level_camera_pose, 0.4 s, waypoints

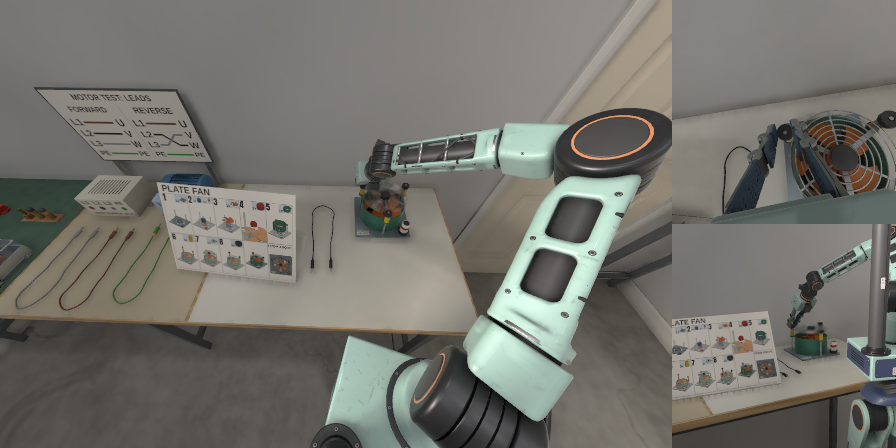R 103 555 635, -6 78 63, 100 0 8, 24. Base. Camera 710, 0 79 62, 100 0 0
R526639409494578563600500508024 B500500500

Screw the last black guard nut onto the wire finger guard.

R526639409494578562600501508052
